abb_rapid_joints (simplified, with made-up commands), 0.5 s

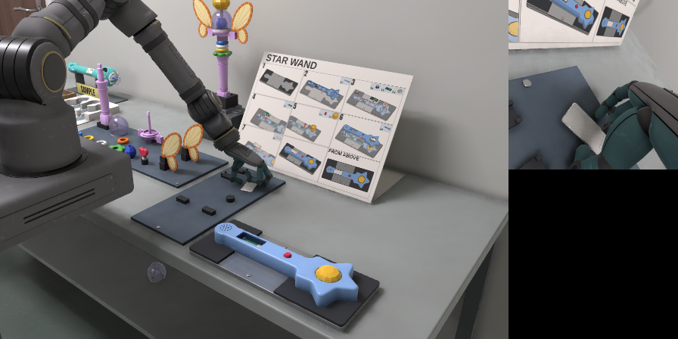R joints -26 61 -35 106 -28 12 108, 475 -133 1, 0 1 -100, 32 -95 -1, 24, tips 13 14 90, 13 65 92, 5 37 62. Torso joints 574. Base. Camera -319 -774 527, 71 56 -43, 62 -78 0
MoveAbsJ [-25.7,61.4,-34.8,106.1,-28.4,12.3,108.1], v10, fine, tool0;
g_MoveTo 24.4;
Set_thumb [13.0,13.7,90.4];
Set_index [13.3,64.7,91.6];
Set_middle [5.3,36.6,62.5];
Set_torso [573.7];
Set_base [0.0,0.0,0.0];

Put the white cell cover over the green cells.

MoveAbsJ [-25.6,62.2,-34.8,105.7,-28.2,12.0,108.3], v10, fine, tool0;
g_MoveTo 9.3;
Set_thumb [13.9,24.9,90.4];
Set_index [14.3,53.3,91.3];
Set_middle [5.3,36.5,63.1];
Set_base [0.0,-0.1,0.0];
